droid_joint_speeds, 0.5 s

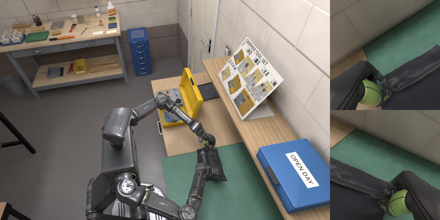R joints 74 32 -89 93 42 -64 86, 575 -88 45, 2 22 -98, 98 -18 -2, 0, tips 16 40 123, 16 56 124, 7 44 64, -10 42 57, -22 41 52. L joints 89 32 -108 84 65 -40 64, 602 99 57, -5 -21 -98, -99 13 2, 0, tips 16 -40 123, 16 -55 124, 7 -44 65, -10 -43 58, -21 -41 52. Torso joints 394. Base. Camera 207 -699 1397, 8 68 -73, 98 -18 -6

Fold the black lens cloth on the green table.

[0.04, 0.02, 0.03, 0.03, 0.05, -0.01, -0.06, 1.00, 0.000, 0.002, -0.001, 0.002, -0.002, -0.001, 0.000, -0.001, 0.003, 0.000, 0.000, 0.000, 0.000, 0.000, 0.000, 0.02, 0.02, 0.01, 0.04, -0.02, -0.01, 0.02, 1.00, 0.000, 0.000, 0.000, 0.000, 0.000, 0.000, 0.000, 0.000, 0.000, 0.000, 0.000, 0.000, 0.000, 0.000, 0.000, 0.000, 0.000, 0.000, 0.000]
